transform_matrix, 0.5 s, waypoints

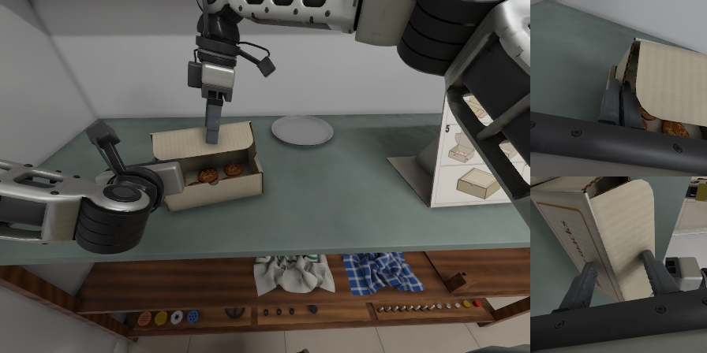R 498 1 165, -11 25 -96, -99 -3 10, 58. L 491 114 110, 94 2 -34, 1 -100 -1, 2. Base. Camera 121 -20 366, 72 -17 -67, -23 -97 0
right matrix: 0.005 -0.994 -0.107 0.498 -0.967 -0.032 0.253 0.001 -0.255 0.102 -0.962 0.165; gripper: 0.058
left matrix: 0.336 0.014 0.942 0.491 -0.002 -1.000 0.015 0.114 0.942 -0.007 -0.336 0.110; gripper: 0.002
base: 0.000 0.000 0.000

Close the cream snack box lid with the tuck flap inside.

right matrix: 0.005 -0.994 -0.107 0.499 -0.967 -0.032 0.253 0.000 -0.255 0.102 -0.962 0.164; gripper: 0.056
left matrix: 0.346 0.013 0.938 0.491 0.004 -1.000 0.013 0.114 0.938 -0.001 -0.346 0.109; gripper: 0.013
